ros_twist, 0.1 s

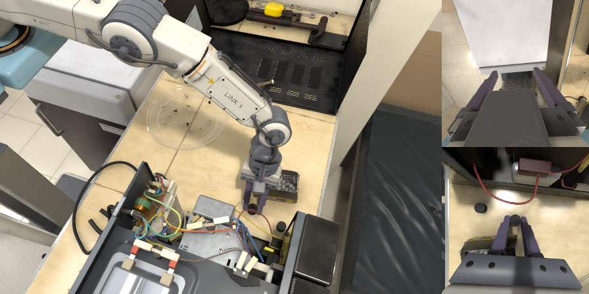R 219 -757 17, -34 -1 -94, -1 100 0, 24. L 609 -26 289, 0 0 -100, 0 -100 0, 80. Camera -50 -788 732, 48 20 -85, 34 -94 -2

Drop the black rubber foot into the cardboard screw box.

right_twist: {linear: {x: 0.001, y: -0.001, z: 0.110}, angular: {x: -0.02, y: 0.04, z: 0.13}}
right_gripper: {position: 0.014}
left_twist: {linear: {x: 0.000, y: 0.000, z: 0.000}, angular: {x: 0.00, y: 0.00, z: 0.00}}
left_gripper: {position: 0.080}
